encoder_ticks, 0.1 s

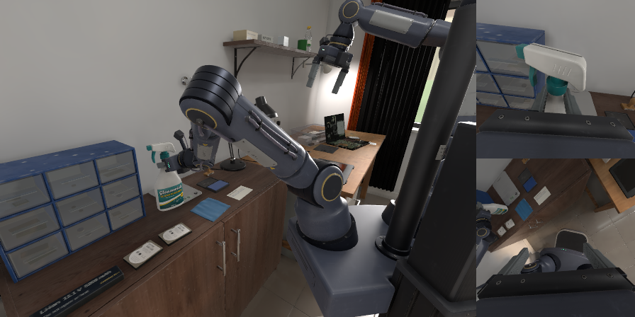R joints -50 22 5 64 -10 97 39, 340 68 1296, 7 22 -97, 26 -95 -19, 110. L joints -69 -32 -110 119 13 -41 -53, 378 640 1016, 63 70 -35, 75 -67 0, 31. Torso joints 530. Camera -418 464 1333, 93 -12 -36, -13 -99 1
1480,2301,2109,2780,1937,3149,2486,110,1261,1681,798,3398,2200,1583,1444,31,530

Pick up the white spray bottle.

1517,2294,2128,2807,1964,3063,2385,110,1297,1682,856,3386,2132,1691,1448,0,530
